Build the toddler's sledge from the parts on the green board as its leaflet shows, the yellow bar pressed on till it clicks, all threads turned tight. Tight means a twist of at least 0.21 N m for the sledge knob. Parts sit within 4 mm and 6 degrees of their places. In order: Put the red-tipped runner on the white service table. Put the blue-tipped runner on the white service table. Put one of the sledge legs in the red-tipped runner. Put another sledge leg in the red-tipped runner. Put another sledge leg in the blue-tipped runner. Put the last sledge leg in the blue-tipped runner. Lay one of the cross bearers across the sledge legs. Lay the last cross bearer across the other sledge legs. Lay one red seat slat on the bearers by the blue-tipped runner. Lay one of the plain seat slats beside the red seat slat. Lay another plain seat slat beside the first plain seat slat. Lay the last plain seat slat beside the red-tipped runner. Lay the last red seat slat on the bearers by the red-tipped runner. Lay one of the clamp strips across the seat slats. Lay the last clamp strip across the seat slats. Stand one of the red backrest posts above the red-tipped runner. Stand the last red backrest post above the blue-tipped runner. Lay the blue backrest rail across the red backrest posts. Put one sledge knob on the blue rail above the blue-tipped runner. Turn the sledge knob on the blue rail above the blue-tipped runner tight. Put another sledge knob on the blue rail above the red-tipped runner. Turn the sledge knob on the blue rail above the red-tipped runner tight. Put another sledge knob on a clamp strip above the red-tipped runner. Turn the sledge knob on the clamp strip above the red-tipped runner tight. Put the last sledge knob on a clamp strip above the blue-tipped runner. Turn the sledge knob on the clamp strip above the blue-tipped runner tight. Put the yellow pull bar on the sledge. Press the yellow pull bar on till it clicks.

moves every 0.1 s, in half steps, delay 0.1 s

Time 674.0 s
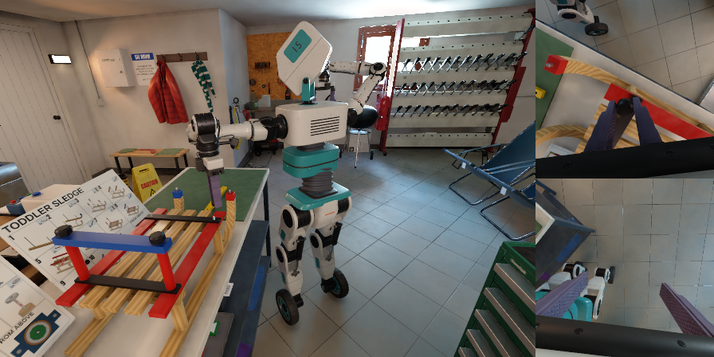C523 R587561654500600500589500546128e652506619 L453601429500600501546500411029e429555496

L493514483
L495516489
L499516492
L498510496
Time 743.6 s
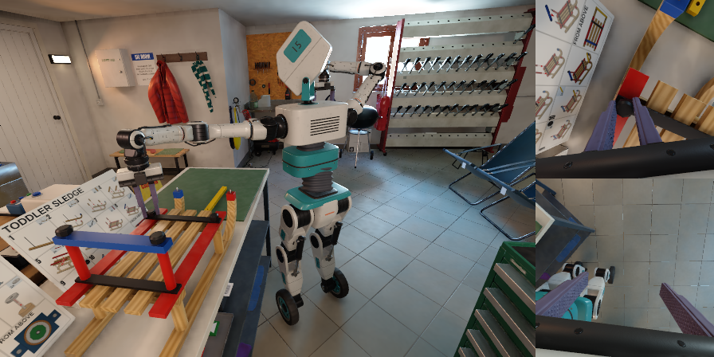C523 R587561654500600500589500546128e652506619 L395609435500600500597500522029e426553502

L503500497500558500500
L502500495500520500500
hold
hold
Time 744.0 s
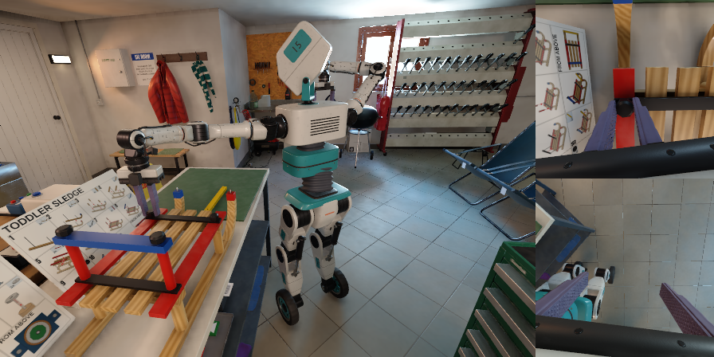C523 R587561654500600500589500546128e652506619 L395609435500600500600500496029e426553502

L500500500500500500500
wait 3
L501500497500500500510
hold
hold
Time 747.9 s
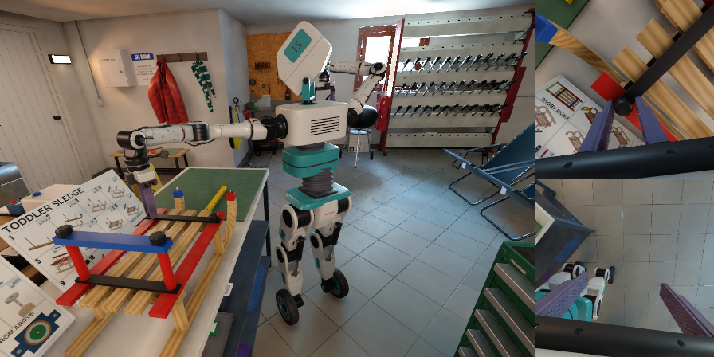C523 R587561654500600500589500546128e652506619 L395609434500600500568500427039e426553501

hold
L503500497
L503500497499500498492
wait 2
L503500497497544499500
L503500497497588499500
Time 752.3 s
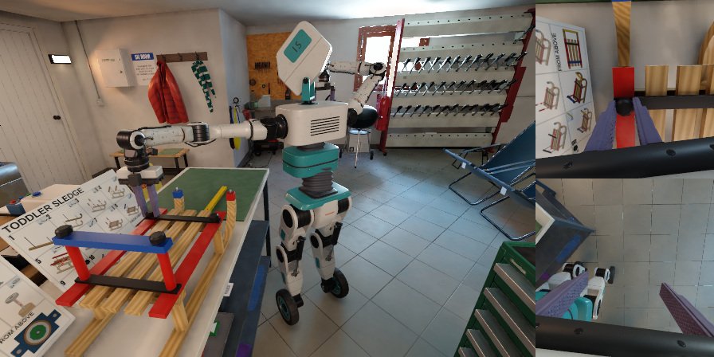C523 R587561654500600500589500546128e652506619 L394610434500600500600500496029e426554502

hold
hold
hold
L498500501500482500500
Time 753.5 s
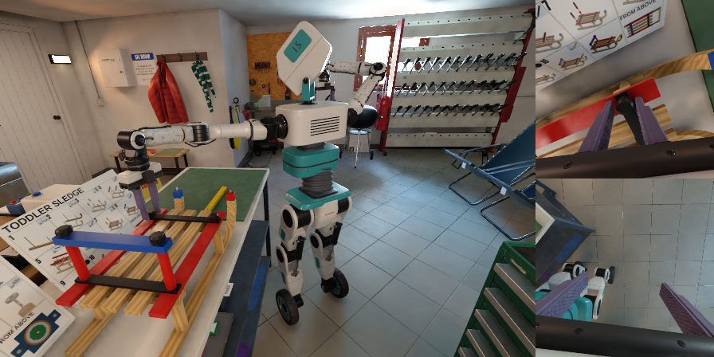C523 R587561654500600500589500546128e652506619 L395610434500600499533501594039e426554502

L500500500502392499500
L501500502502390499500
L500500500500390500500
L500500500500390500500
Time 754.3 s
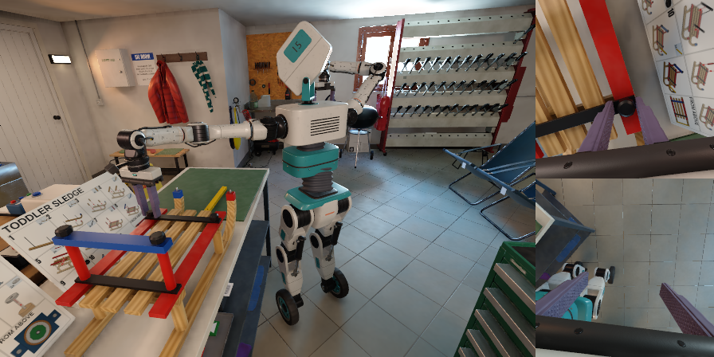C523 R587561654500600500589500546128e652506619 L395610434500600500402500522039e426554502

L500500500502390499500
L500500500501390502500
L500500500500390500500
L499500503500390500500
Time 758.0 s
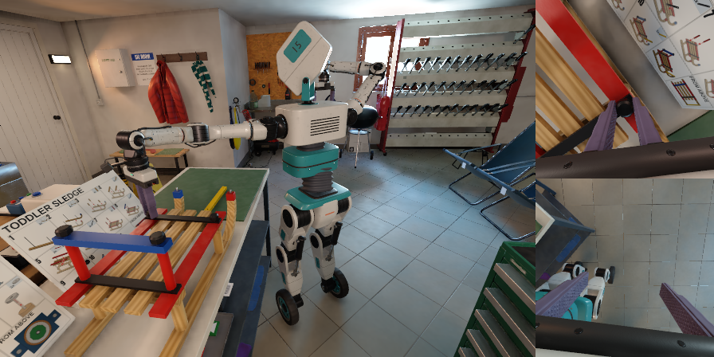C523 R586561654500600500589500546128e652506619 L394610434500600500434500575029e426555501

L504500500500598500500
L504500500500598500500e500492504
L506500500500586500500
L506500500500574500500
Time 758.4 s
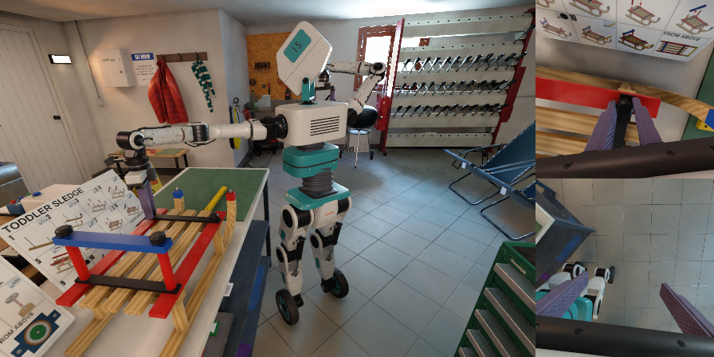C523 R586561654500600500589500546128e652506619 L394610434500600500491500600029e426554502

L506500500500568500500
L506500498500566500500
L506500498500568500500
L506500498500566500500
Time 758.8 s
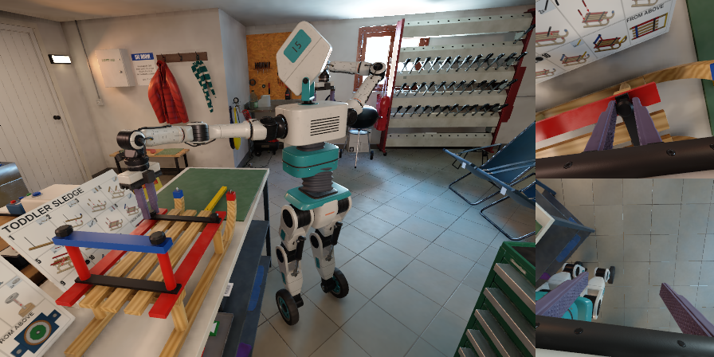C523 R586561654500600500589500546128e652506619 L394610435500600500541500591029e426554502

L506500498500550500500
L506500498500534500500
L506500498500528500500
L505500496499526498500
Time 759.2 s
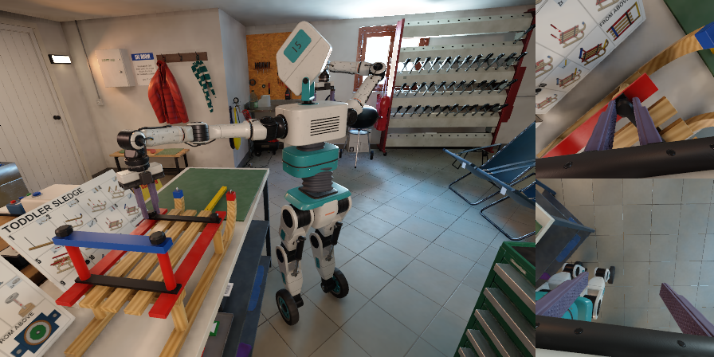C523 R586561654500600500589500546128e652506619 L394610435499600500567500574029e426554502

L505500496499526498500
L502500499500494500500
hold
hold
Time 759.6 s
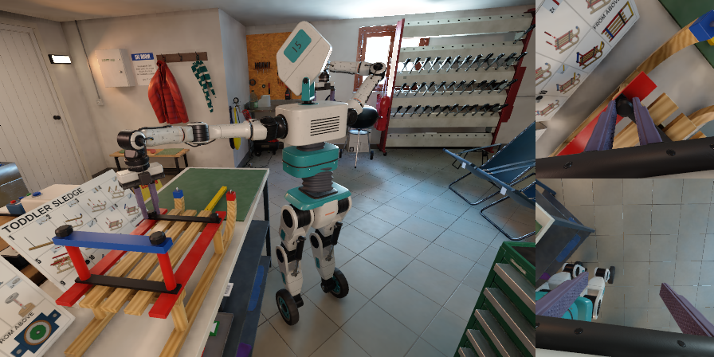C523 R587561654500600500589500546128e652506619 L394610435499600500571500570029e426554502

hold
hold
L500500500500522500500
L500500500500548500500
L500500500500564500500
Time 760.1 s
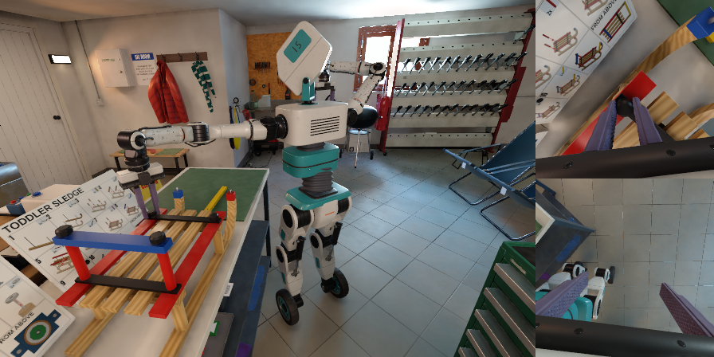C523 R587561654500600500589500546128e652506619 L395610435499600500577500563029e426554502

L500500500498564501500
L500500500500478500500
hold
hold
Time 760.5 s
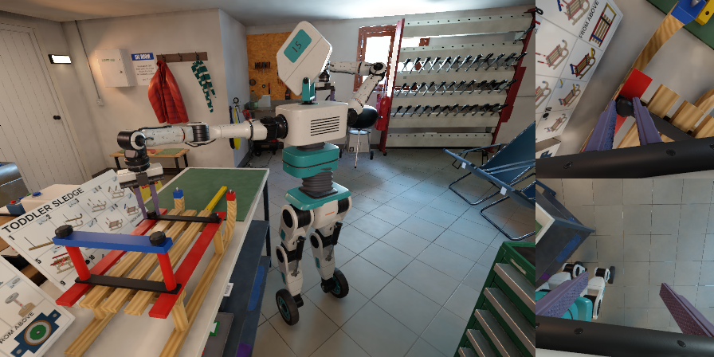C523 R587561654500600500589500546128e652506619 L395610435499600500583501555029e426554502

hold
hold
L500500500500496500511
hold
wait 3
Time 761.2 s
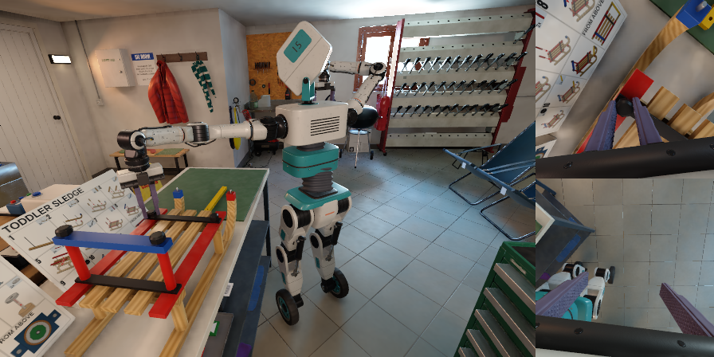C523 R587561654500600500589500546128e652506619 L395610435499600500583500556029e426554502

hold
L500486500
L500456500
L500436500
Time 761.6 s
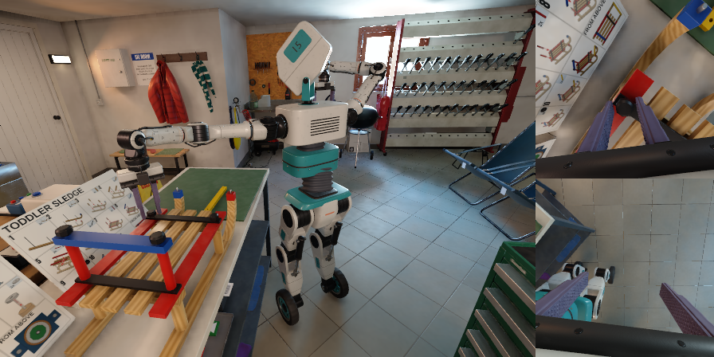C523 R587561654500600500589500546128e652506619 L395609434499600500582501557040e426554502

L500434500
L500450500
L500478500
hold
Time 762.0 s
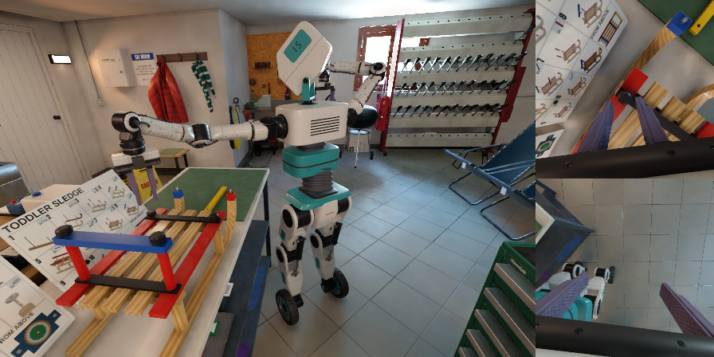C523 R587561654500600500589500546128e652506619 L395595434500600500582500557040e429555495

hold
hold
L508498520500484500500
L516498545500466500497
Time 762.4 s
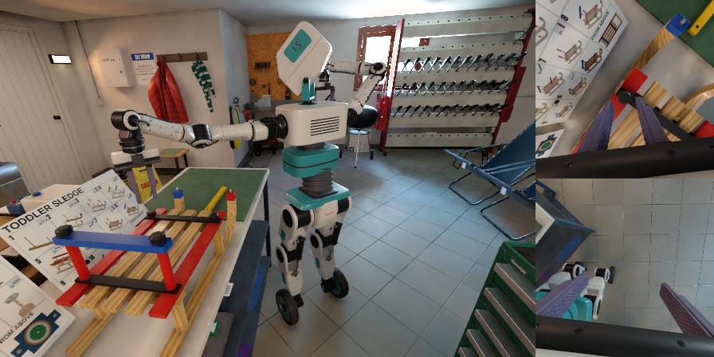C523 R587561654500600500589500546128e652506619 L395595435499600500581500559040e429555495

L520498565500454500500
L526500574501448497500e474466599
L527502577501446497500e483454602
L527500577500444496500e494450596
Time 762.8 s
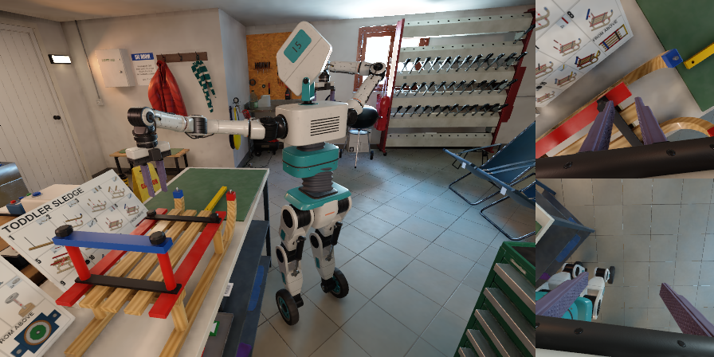C523 R587561654500600500589500546128e652506619 L399595449498600500555501584037e422549515

L529498577500444496500e499468587
L529500575501446497500e501490582
L527500576501446497500e507488579
L527500576501444497497e514482581
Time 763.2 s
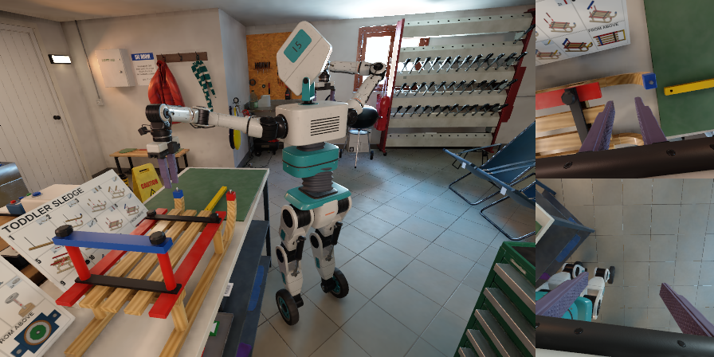C523 R587561654500600500589500546128e652506619 L406595466498600499516501599037e422543536

L527500577503444497500e516490576
L527500576501444497500e517500573
L527502576502446499500e525492576
L527504576502446499500e529496575
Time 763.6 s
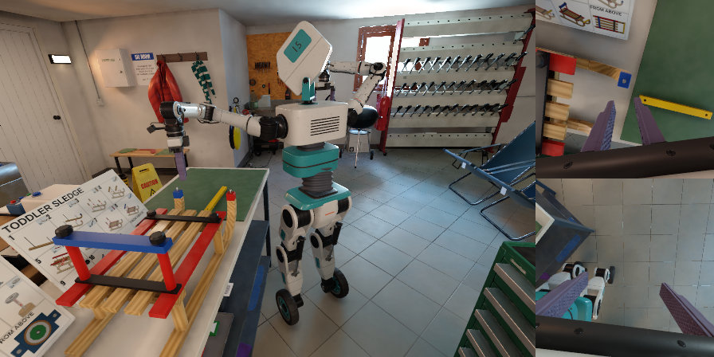C523 R587561654500600500589500546128e652506619 L412595484499600499468500595034e427540558

L527512576502446499500e527514571
L527524576501446497500
L527536576503444497500
L527548576502444499500
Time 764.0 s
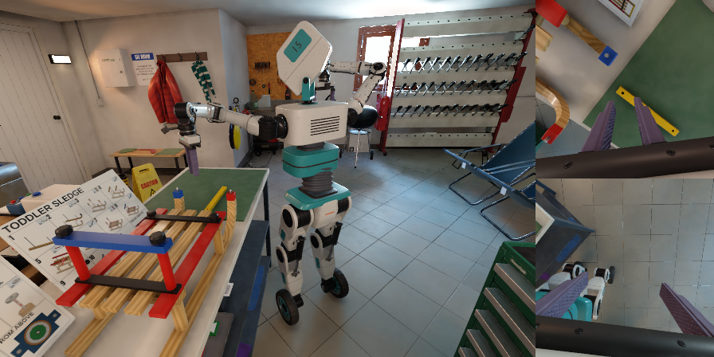C523 R587561654500600500589500546128e652506619 L418599499500600499436500577034e432543570

L526560574502446499500
L526570574502446499500
L526576574502446499500
L524574570502448499500
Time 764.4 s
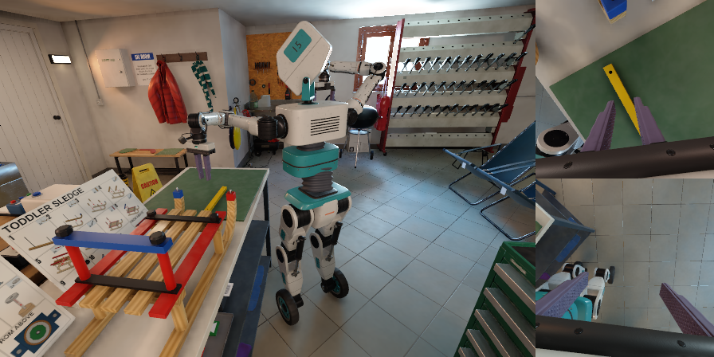C523 R587561654500600500589500546128e652506619 L424615518500600500408500538034e446558589

L519562557502458499500
L514544540500470500500
L507522521500484500500
L503506507
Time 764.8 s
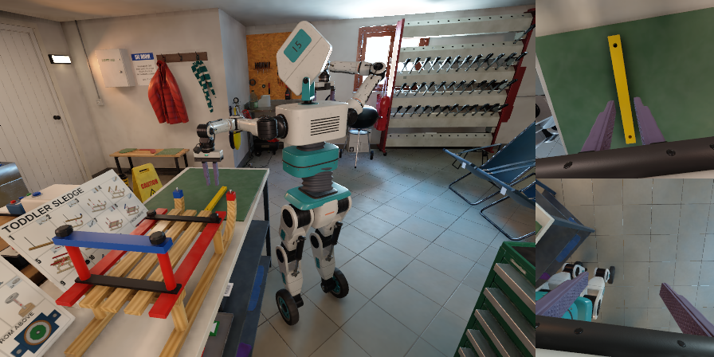C523 R587561654500600500589500546128e652506619 L427625527500600500401500516034e455563596

hold
hold
L500528500
L500556500500502500500
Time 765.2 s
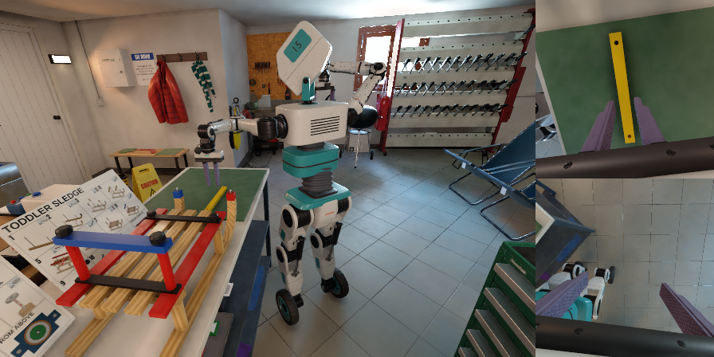C523 R587561654500600500589500546128e652506619 L428626527500600500401500515034e456564597

L502562499
L502556499
L502544499
L500536500
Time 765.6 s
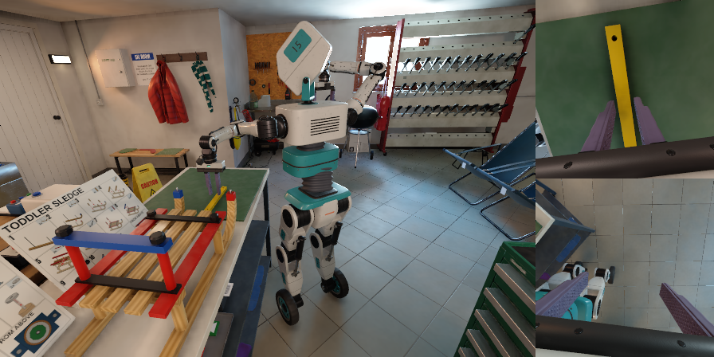C523 R587561654500600500589500546128e652506619 L428641527500600500401500516034e457571597

L500532500
L500530500
L500518500
hold
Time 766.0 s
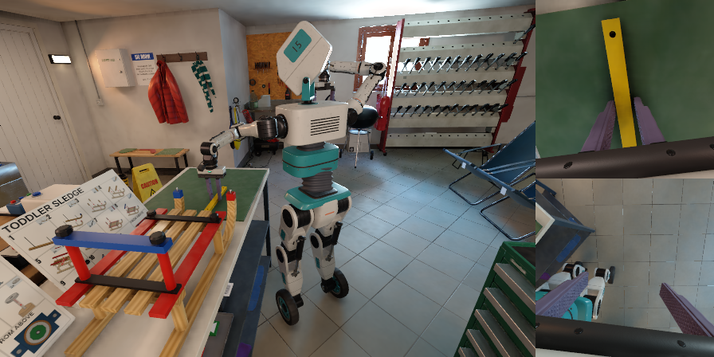C523 R587561654500600500589500546128e652506619 L428647527500600500401500516034e457574596

hold
L500500500500500500466
hold
hold
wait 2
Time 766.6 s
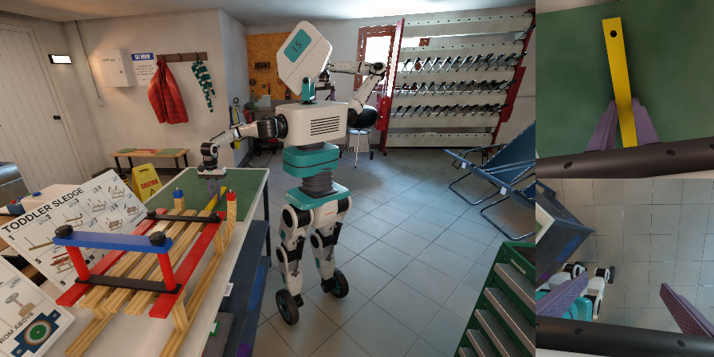C523 R587561654500600500589500546128e652506619 L428647527500600500401500516025e458574596

hold
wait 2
L500476500
L500452500
L500448500
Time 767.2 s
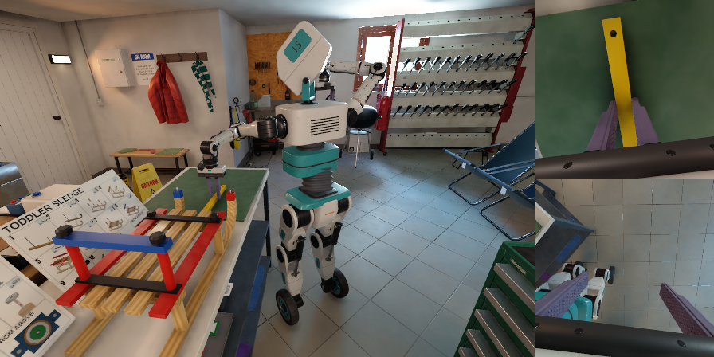C523 R587561654500600500589500546128e652506619 L428643527500600500401500516025e457573596

L500456500
L500474500
L500492500
hold
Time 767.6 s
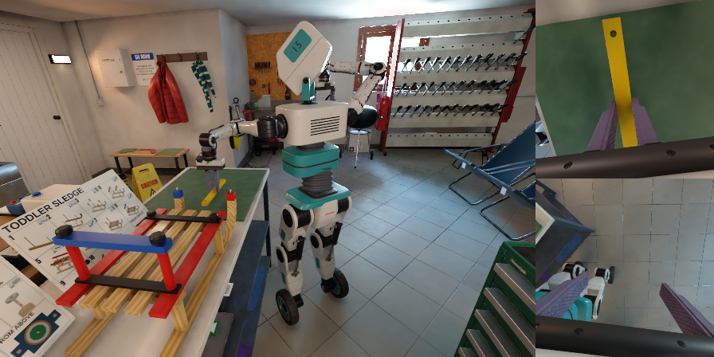C523 R587561654500600500589500546128e652506619 L428635527500600500401500516025e457569597

hold
L503484490500484500500
L504468479500466500500
L506460472500454500500
L508454467500448500500
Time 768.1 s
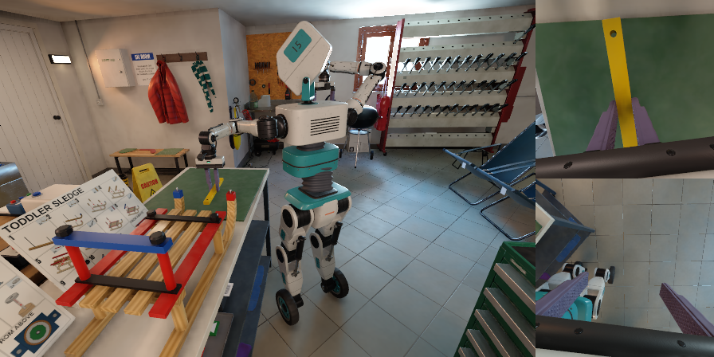C523 R587561654500600500589500546128e652506619 L428632525500600500400500503025e454566596

L508452467500446500500
L508452467500444500500
L507452465500444500500
L507452465500446500500
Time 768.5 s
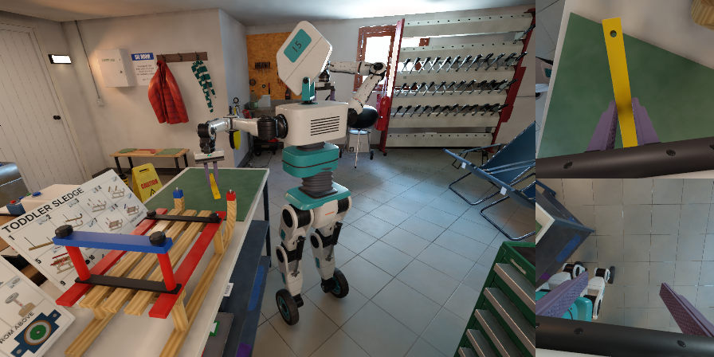C523 R587561654500600500589500546128e652506619 L430621518500600500407500462025e447561590

L508452467500446500500e472464468
L506452467500446500500e476456473
L508452467499446498500e476464467
L507452465499444498500e479462470
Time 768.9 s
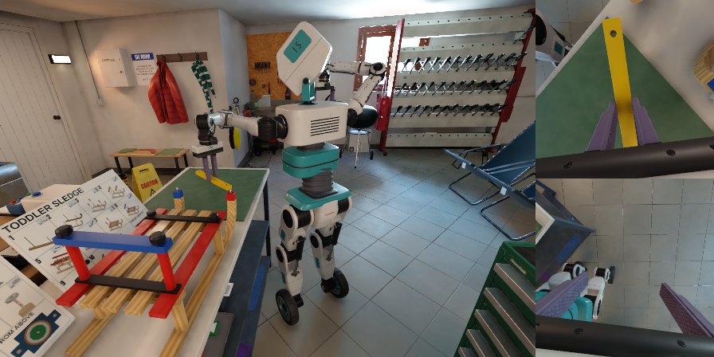C523 R587561654500600500589500546128e652506619 L432610510500600501432500427025e440553584

L505452465500444500500e483454470
L506454467500448500500e483464468
L508460471498456501500e489470474
L504470479500466500500e496464480
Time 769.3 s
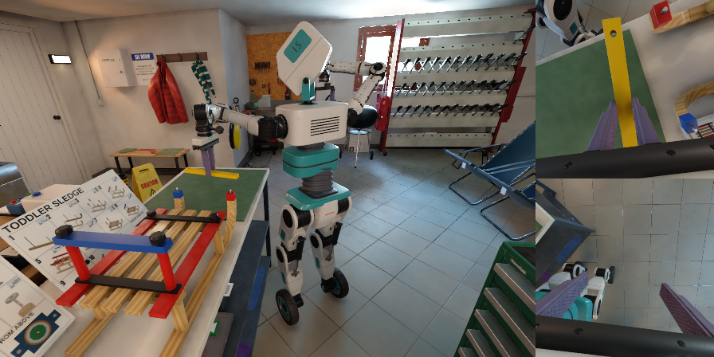C523 R587561654500600500589500546128e652506619 L433600502500600501468501405025e436544576

L503484490500482500500e501478491
Le502494499
hold
L500500500
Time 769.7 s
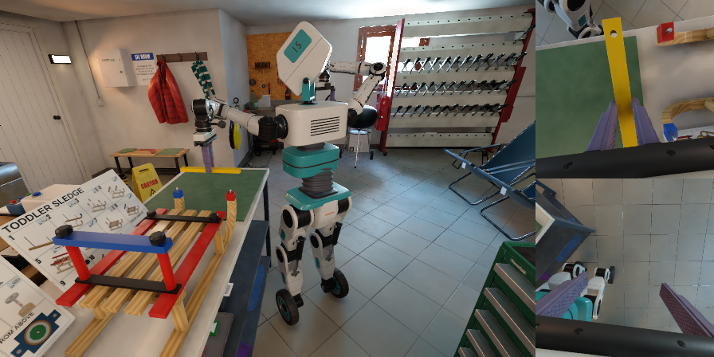C523 R587561654500600500589500546128e652506619 L434596499500600500484500401025e435539574

L500500494500500500500
L496504469
L492510443
L488514423
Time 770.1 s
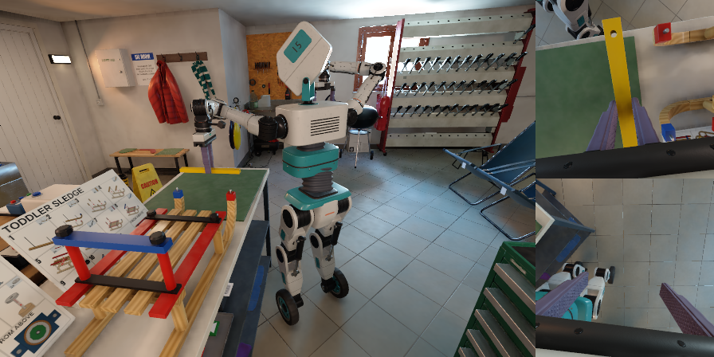C523 R587561654500600500589500546128e652506619 L433596495500600500484500401025e432538567

L488516418
L492514438
L495510461
L496508474
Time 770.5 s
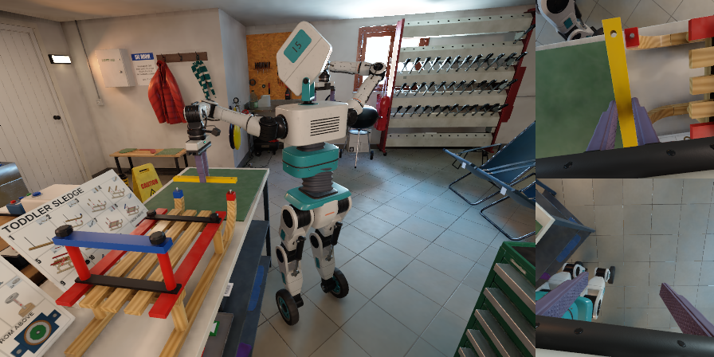C523 R587561654500600500589500546128e652506619 L431599481500600501484501401025e427537555

L497510477
L497514482
L497514488
L500508494
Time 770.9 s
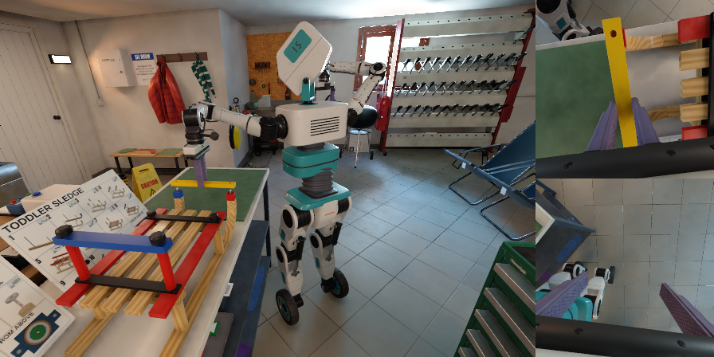C523 R587561654500600500589500546128e652506619 L430602475500600501484501401025e425538550

hold
L500500500
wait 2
L501504502
L500508500
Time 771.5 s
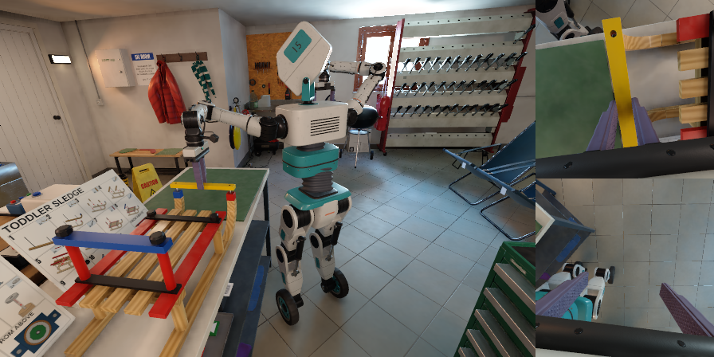C523 R587561654500600500589500546128e652506619 L430603475500600500484500401025e425538549

L500508500
L500508500
L500508500
L500508500
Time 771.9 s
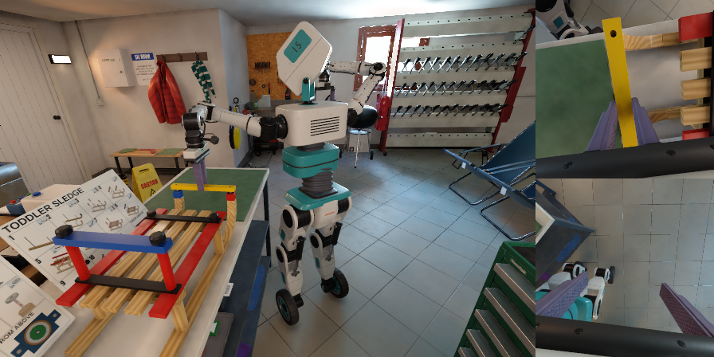C523 R587561654500600500589500546128e652506619 L430605475500600500484500401025e425539549

hold
hold
hold
L500504500
L500508500
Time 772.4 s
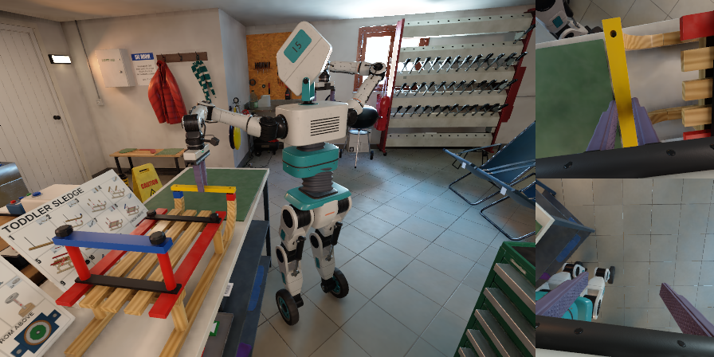C523 R587561654500600500589500546128e652506619 L430606475500600500484500401025e425539549

L500508500
L500508500
L500510500
L500514500
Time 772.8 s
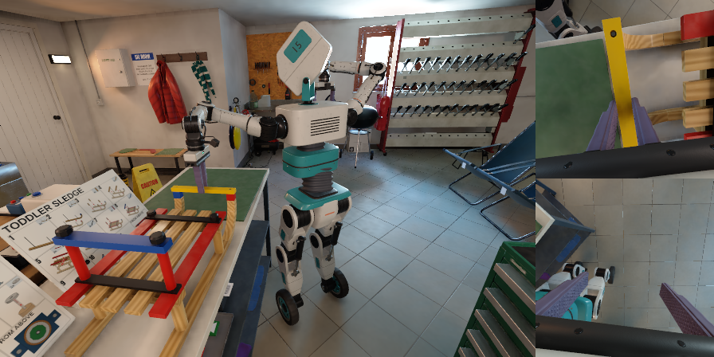C523 R587561654500600500589500546128e652506619 L430607475500600500484500401025e425539549

L500518500
L500522500
L500526500
L498528501
